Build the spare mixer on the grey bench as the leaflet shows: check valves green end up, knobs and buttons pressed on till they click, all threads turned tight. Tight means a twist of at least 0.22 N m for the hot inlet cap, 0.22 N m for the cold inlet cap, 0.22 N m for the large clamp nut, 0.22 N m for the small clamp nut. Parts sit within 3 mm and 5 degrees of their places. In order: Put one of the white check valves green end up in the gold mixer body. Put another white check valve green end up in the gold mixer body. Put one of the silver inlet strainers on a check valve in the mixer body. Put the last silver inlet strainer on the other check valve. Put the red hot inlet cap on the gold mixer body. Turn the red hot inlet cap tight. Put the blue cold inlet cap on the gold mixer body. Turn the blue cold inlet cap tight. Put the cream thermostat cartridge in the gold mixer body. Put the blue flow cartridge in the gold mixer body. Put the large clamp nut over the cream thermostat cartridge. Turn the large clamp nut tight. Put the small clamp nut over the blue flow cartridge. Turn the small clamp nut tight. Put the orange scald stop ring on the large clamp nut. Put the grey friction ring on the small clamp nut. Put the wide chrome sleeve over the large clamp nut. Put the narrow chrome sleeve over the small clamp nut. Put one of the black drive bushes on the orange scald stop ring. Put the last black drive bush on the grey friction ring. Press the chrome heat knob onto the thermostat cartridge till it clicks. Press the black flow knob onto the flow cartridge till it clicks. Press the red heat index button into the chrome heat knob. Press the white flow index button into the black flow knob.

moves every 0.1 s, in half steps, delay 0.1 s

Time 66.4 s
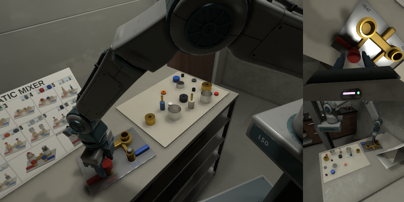C538 R451630333500600500511500599052e515511317

R499498498500392500500
R500498500500392500500
R500498500501392502500
R500500500501392502500
R500500500503392501500
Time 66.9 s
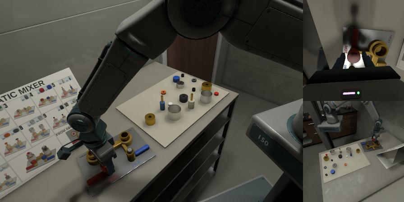C538 R451630333500600500423500564052e515510328

R500500500502394499500
R500500500500394500500
R500500500500392500500
R500500500501392502500e503504530
R500500500501400502500
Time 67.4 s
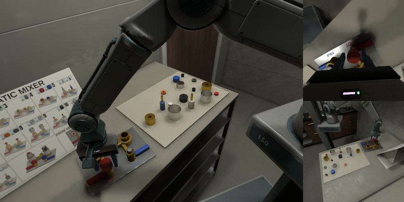C538 R451630333500600500404500472052e516510338

R502500499500436500500
R501500502500474500500
R500500500500496500500
hold
R500500500500502500480
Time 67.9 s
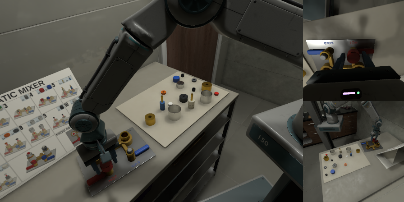C538 R451630333500600500422500438052e516511342

R500500500500508500500
R500500500500522500500
R500500500500558500500
R500500500500592500500
R500500500499610498490
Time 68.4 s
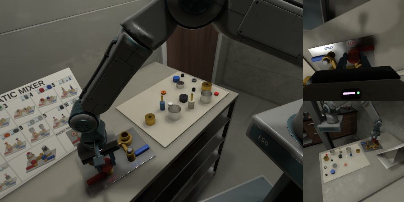C538 R451630333500600500407500463038e516511340

R500500500497612499500
R502500499497614499500
R502500499497614499500
R502500499499614498500
R502500499499612498500
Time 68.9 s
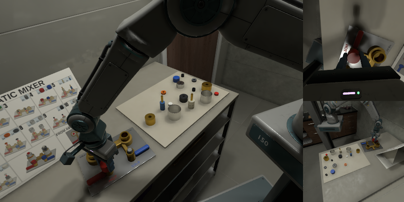C538 R451630333500600500420500560038e515510330

R504500498497612499500
R504500498497614499500
R504500498497614499500
R504500498497614499500
R504500498497612499500
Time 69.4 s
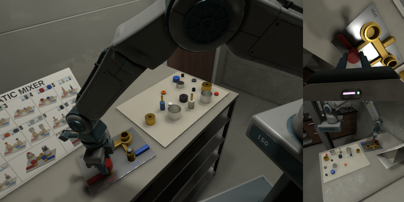C538 R451630334500600501510499599038e515511319

R505500497496610500500
R505500496496596500500e500510467
R505500496496580500500
R503500496496562502500
R503500496498546501500
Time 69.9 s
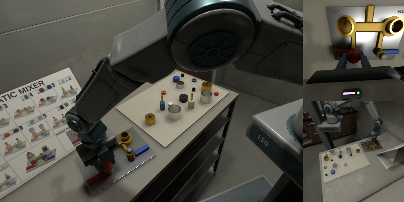C538 R451630334500600501581499558038e515514310

R503500496498528501500
hold
hold
R503500496497502499513
hold
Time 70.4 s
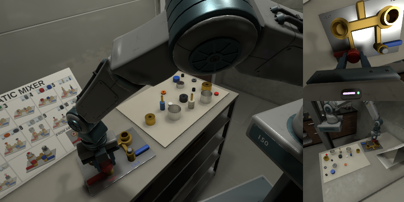C538 R451630334500600501589500545038e515514308

hold
hold
R500498500
R500486500
R501468502
R508444512500498500500
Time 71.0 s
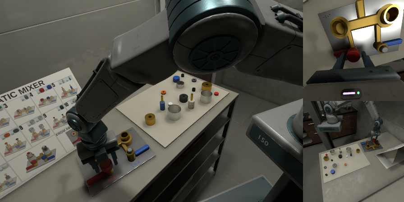C538 R451629333500600500590500545051e515513309

R516430528500494500500
R528438555500486500500
R540456579500478500500
R549476594500468500500
R551488598502462499500
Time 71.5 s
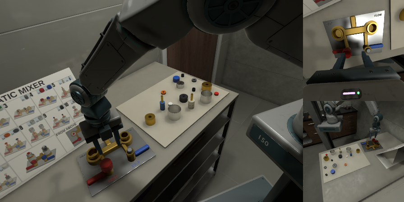C538 R457614343500600500585500553051e520501314

R553498597502460499500
R551500598500460500503
R552500599500460500500
R552500599500462500500
R551502598502462499500
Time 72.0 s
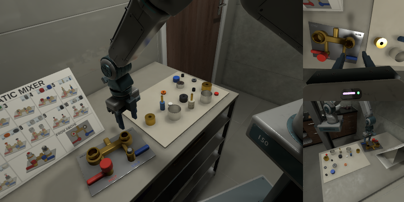C538 R470613369500600500561500579054e525494333

R551502598502460499500
R551502598500460500500
R551500598500460500500
R552500599500460500500
R551500598501460502500
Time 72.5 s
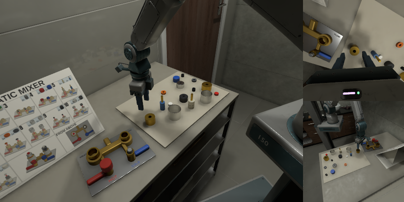C538 R484613395500600500529500596054e531493352

R551500598501462502500
R553500597502462499500
R553502597502460499500
R551502598502460499500e531518561
R552500599500460500500e533520560
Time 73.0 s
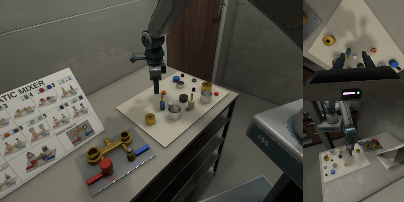C538 R497614420500600500493500600054e539495370

R551500598500460500500
R551500598500460500500
R552502599503462501500
R551502598503462501500
R552504595500460500500
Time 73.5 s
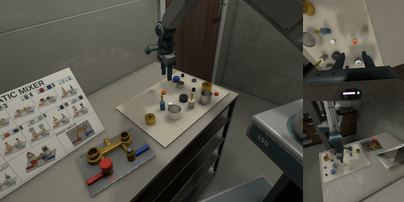C538 R511614446500600500459500591054e549501387

R547512589500460500500
R542522580502462499500
R533534564502466499500
R525542548501474502500
R516548530501484502500
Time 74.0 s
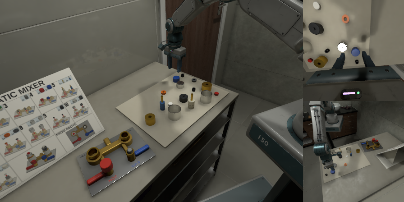C538 R522618468500600500430501571054e558514401

R507546514500492500500
R502532504502496499500
R501518502
R501506502
hold
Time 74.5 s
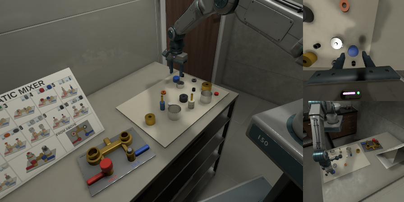C538 R525628472500600500424500565054e559522405

hold
hold
hold
R501512497
R500528496
R500542496
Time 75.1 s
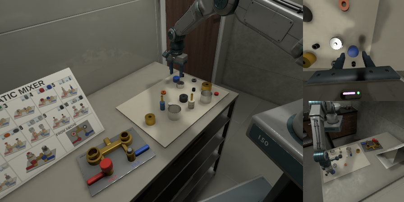C538 R525630472500600500424500565054e559523405

R499544498
R500532500
R500518500
R500506500
hold
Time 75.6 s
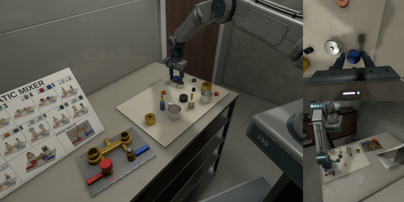C538 R525638471500600500424500565054e558529407

hold
R500500500500500500460
R500500500500500500460
R500500500500500500462
hold
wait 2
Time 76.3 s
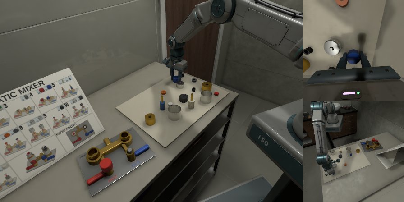C538 R525638471500600500424500565038e558529407

R499484498
R500464496500498500500
R494436483500494500500
R486418467500488500500
R474418441500478500500
R466434419499470498500
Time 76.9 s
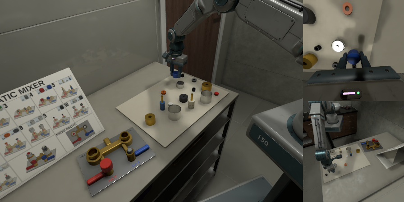C538 R523627468500600501421499562038e558518403

R458456403499466498500
R455474395497464499500
R454484394498464501500
R454486394500464500500
R453486392500464500500
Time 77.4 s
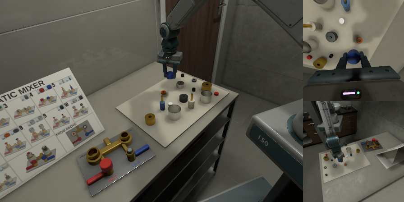C538 R513616444500600500407500536038e555500391

R453488392500464500500
R456488393499466498500
R454488394499466498500
R454488394500464500500
R453488392498464501500
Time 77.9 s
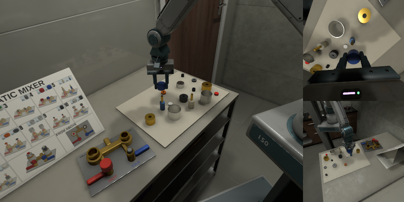C538 R500612416500600500400500504038e550491378

R456486393500464500500
R456488393500464500500e475484448
R454488394500464500500
R454488394498466501500
R454486394500466500500
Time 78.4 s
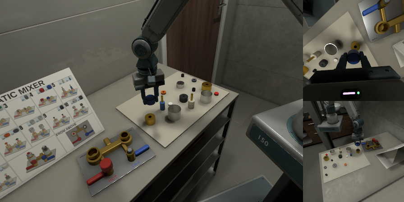C538 R488609388500600500404500472038e545486365

R454488394500466500500
R454492394500464500500
R456496399500464500500
R461508408500464500500
R467522421498466501500
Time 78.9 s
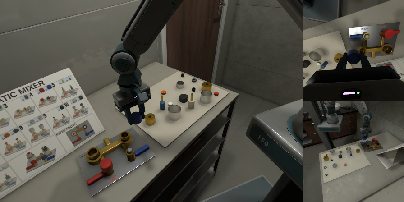C538 R476607360500600500418500443038e539485354

R473538440498468501500
R481548460500474500500
R489552477500482500500
R495548489
R498534496500496500500
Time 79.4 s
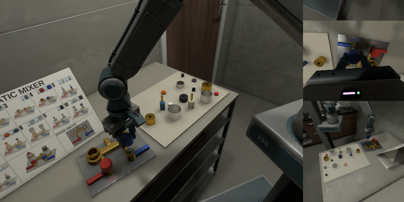C538 R470617346500600500435500424038e530493351

R500518500
R500506500
hold
hold
hold
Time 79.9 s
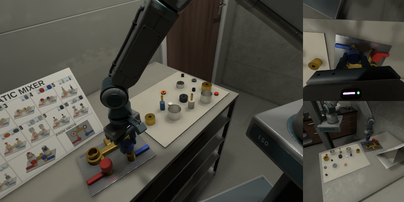C538 R470622345500600500437500423038e528496351

hold
R503510501
R504520503
R504522503
R500516500
R500514500
R500514500
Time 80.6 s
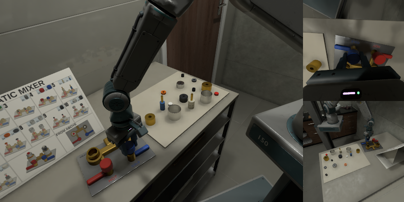C538 R470625346500600500437500423038e526498351

R500514500
R499512498
R499512498
R500512500
R503508501500500500500
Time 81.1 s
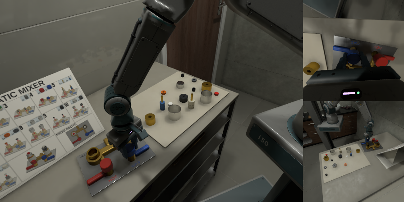C538 R470629346500600500437500423038e525501351

hold
hold
R502504499500508500506
R502504499500522500500
R502504499500554500500
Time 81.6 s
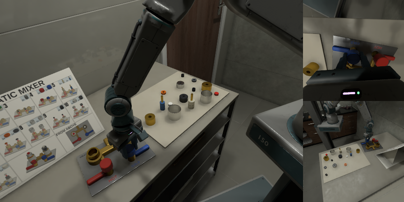C538 R470629346500600500435500424038e525501351

R503504501499588498500
R503504501499604498500
R503504501499608498500
R503504501497608499500
R504504500498610501500e491500453
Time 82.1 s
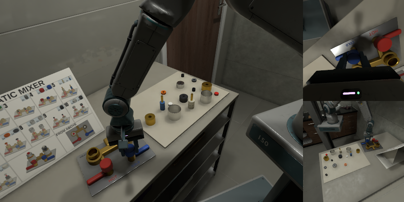C538 R470629346500600500401500486038e523500343

R504506500500610500500
R505506502499608498500
R507506501499608498500
R507506501499608498500
R507506501499608498500
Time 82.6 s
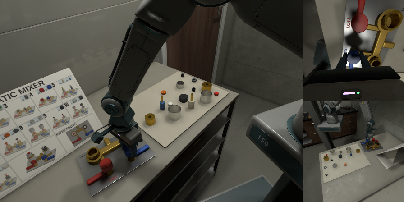C538 R469629346499600500433499574038e521500332

R508506498497608499500
R508506498497610499500
R508506498496610497500
R510506498496608497500
R510506498496608497500
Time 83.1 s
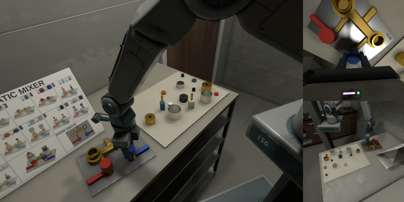C538 R469629346499600501523500597038e520501321

R509506496496608497500e493520452
R509506496496608497500
R509506496496608497500
R507506497497610499500
R506506495497610499500
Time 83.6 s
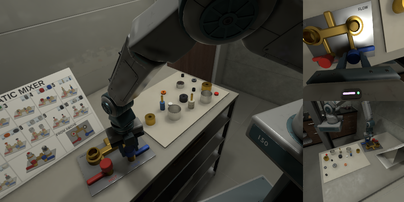C538 R469629347499600501593500536038e519506310

R506506495497608499500
R506506495497608499500
R506506495497608499500
R505506496497608499500
R505506496497608499500e497528466
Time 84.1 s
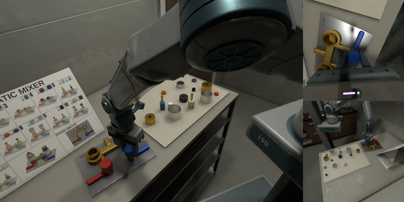C538 R470629346500600501582501443038e518511301

R505506496497608499500
R505506496497602499500
R505506496497566499500
hold
R503506496499506498500
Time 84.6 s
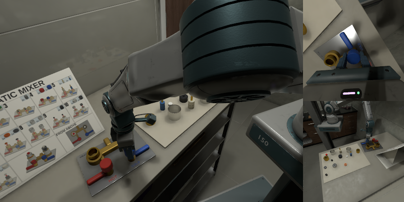C538 R470629346499600501512501401038e518516294

hold
hold
R503506496497492499514
R503506496497478499500
R503506496499444498500
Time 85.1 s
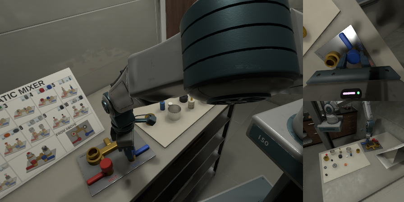C538 R470629346500600501511501401038e518516294

R500500500500410500500e501484520
R501498502500392500500
R501498502500388500500
R500498500501388502500
R500500500501388502500
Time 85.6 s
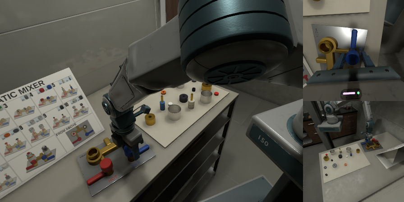C538 R470630346500600500577500437052e518512300

R500500500500388500500
R500498500500388500500e503480534
R500498500500388500500
R501500497500388500500
R498500501501388502500
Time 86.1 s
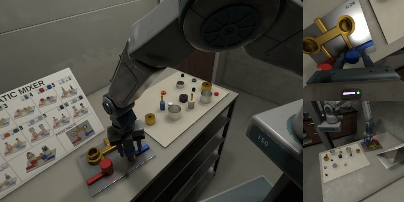C538 R470630346500600500595500532052e518506310

R500500500501388502500
R500498500502388499500
R500498500502388499500
R498498501500390500500
R501500502500390500500
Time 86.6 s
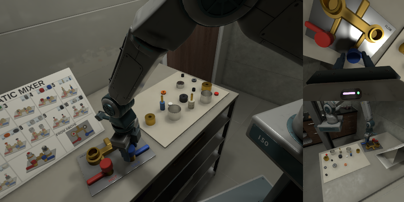C538 R470630346500600500522500598052e520502321

R500500500500388500500
R500500500501388502500
R500498500501390502500e506494535
R502500499500390500500
R499500498502388499500
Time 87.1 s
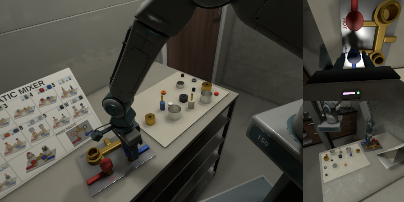C538 R470630346500600500429500570052e521500332

R499500503503388501500
R501500502501388502500
R502500499500388500500
R500500500500390500500
R498500501500390500500
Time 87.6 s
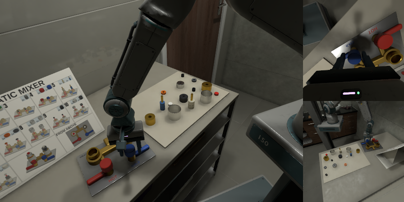C538 R470630346500600500403500476052e523500343

R500500500500388500500
R500500500501396502500e507506532
R500500500501434502500
hold
hold
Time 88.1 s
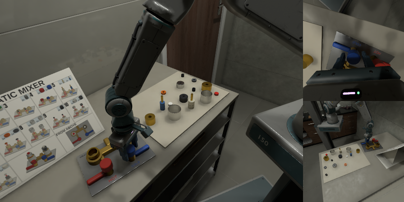C538 R470630346500600500457500410052e525501353

R502500499500500500500
R502500499500502500483
R500498500500508500500
R500500500499522498500
R500500500499556498500
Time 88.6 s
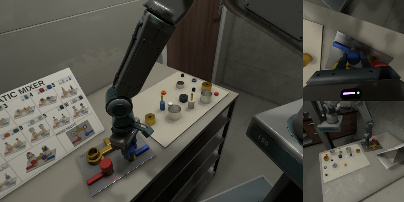C538 R470630346500600500457500410038e525501352

R500500500500590500495
R500500500500608500500
R501500502500612500500
R501500502500612500500
R504500503497612499500
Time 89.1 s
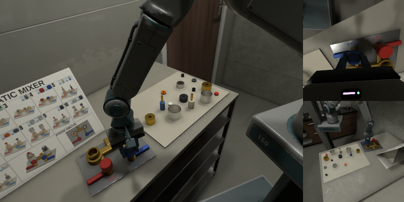C538 R470630345500600500406500465038e523500344

R504500503498612501500
R505500502500612500500
R505500502499612498500
R507500501499612498500
R507500501499612498500e494504450
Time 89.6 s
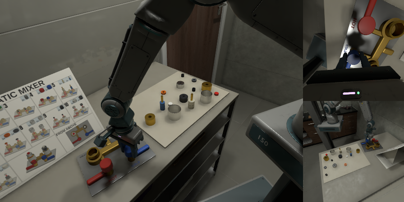C538 R469630346500600500421500561038e521500334

R509500500499612498500
R509500500499612498500
R511500499497612499500
R511500499496612497500
R512500497496612497500
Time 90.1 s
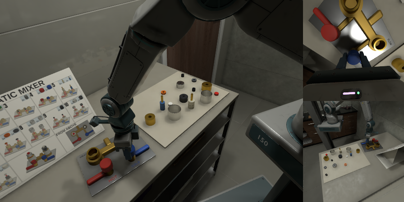C538 R469630346499600501510499599038e520501322

R512500497496612497500
R511500495496612497500
R511500495496612497500e496520453
R509500496497612499500
R508502494497612499500
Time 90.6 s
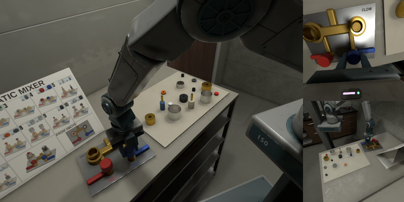C538 R469630347499600501590500543038e518506311

R508502494497612499500
R506502495497612499500
R506502495497612499500
R506502493497612499500
R504502494497612499500e498528463
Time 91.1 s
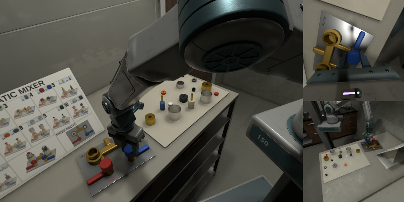C538 R470630347500600501584501446038e518511301

R504502494497612499500
R503502496497604499500
R503502496499566498500
R503502496499526498500
hold
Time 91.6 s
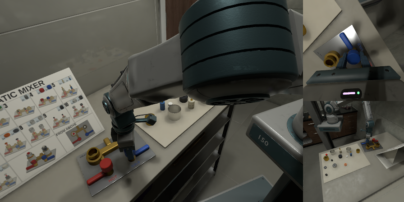C538 R470630346500600501511501401038e517517294

hold
R503502496499490498514
R503502496499476498500
R501500497500442500500
R501500502500408500500e501482521
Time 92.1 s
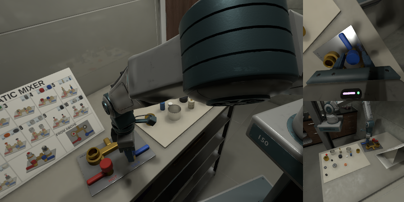C538 R470630346500600500516500401052e517517294

R501500502500390500500
R500500500500388500500
R499498498500388500500
R500498500500388500500
R500498500500388500500e502478532
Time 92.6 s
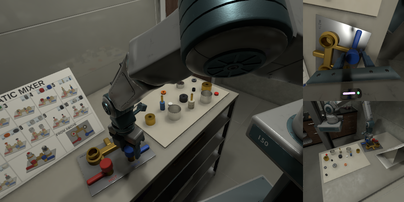C538 R470630346500600500589500454052e518511302

R500500500500388500500
R500500500500388500500
R501500502501388502500
R501498502501388502500
R502498499500388500500
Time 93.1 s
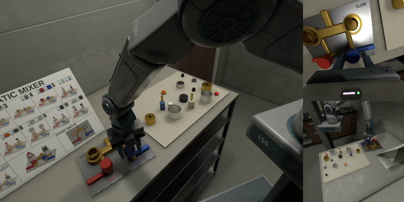C538 R470630346500600500586500551052e518505312

R499498498502390499500
R498500501503390501500
R500500500500388500500e505490538
R501500502500388500500
R500500500500388500500
